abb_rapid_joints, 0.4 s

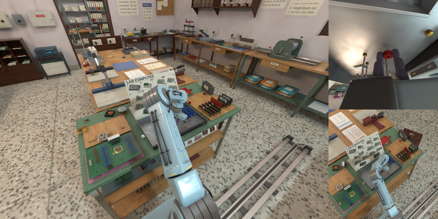R joints 7 59 -45 83 22 86 -19, 549 -274 26, -10 23 -97, -94 -34 1, 19. Torso joints 447. Base. Camera 14 139 667, 67 -41 -62, -52 -85 0
MoveAbsJ [7.2,59.0,-45.2,82.9,22.1,85.8,-18.9], vmax, fine, tool0;
g_MoveTo 19.3;
Set_torso [446.9];
Set_base [0.0,0.0,0.0];

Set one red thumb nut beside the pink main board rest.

MoveAbsJ [4.7,51.3,-47.5,80.4,12.7,95.7,-17.2], vmax, fine, tool0;
g_MoveTo 0.0;
